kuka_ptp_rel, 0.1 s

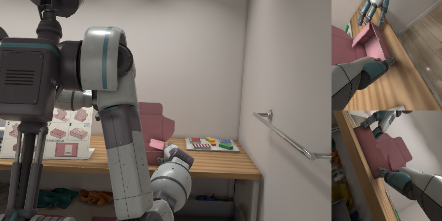R joints -3 10 25 125 52 -28 -65, 534 -431 820, 69 -32 -64, 71 45 54, 27, tips 88 108 107, 40 148 143, 8 162 149. L joints 101 22 -98 109 56 -75 10, 600 -68 856, 20 50 -85, -26 86 44, 32, tips 87 -110 106, 40 -150 141, 11 -174 141. Torso joints 474. Base. Camera -930 -380 1329, 98 1 -17, 2 -100 3

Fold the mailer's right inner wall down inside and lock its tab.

R: PTP_REL {A1 0.00, A2 -0.04, A3 0.00, A4 0.06, A5 -0.08, A6 -0.05, A7 0.04}
R: GRIP(29.2)
L: GRIP(31.3)
L: SET_thumb({thumb_x 1.7, thumb_y 1.3, thumb_z 0.1})
L: SET_middle({middle_x -0.6, middle_y 2.1, middle_z 1.7})
